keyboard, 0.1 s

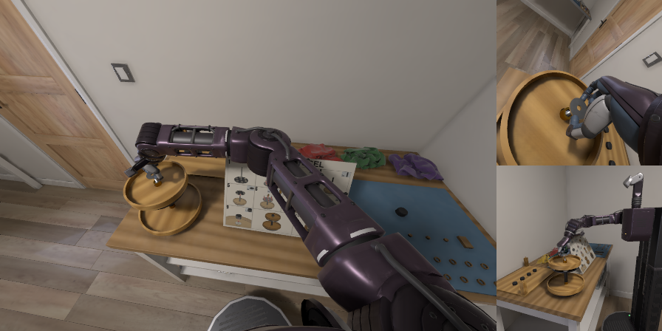R -307 410 350, 0 100 0, -85 0 53, 18, tips 14 18 91, 14 59 92, 5 37 54, -9 36 48, -18 34 44. Base. Head -16 46. Camera 633, 0 72 70, 100 0 0

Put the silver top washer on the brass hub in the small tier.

> f5 w1 x15
